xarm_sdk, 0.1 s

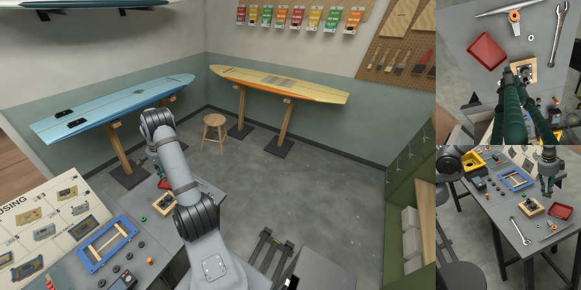R 588 -245 126, -1 1 -100, -87 -50 1, 22. Base. Camera -9 99 853, 46 -63 -63, -81 -59 0
arm.set_servo_cartesian([587.8, -244.8, 125.7, 179.7, 0.8, -60.3])
arm.set_gripper_position(149)
base.move(0.0, 0.0, 0.0)

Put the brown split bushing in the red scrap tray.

arm.set_servo_cartesian([627.7, -273.9, 108.7, 180.2, 0.0, -60.2])
arm.set_gripper_position(82)
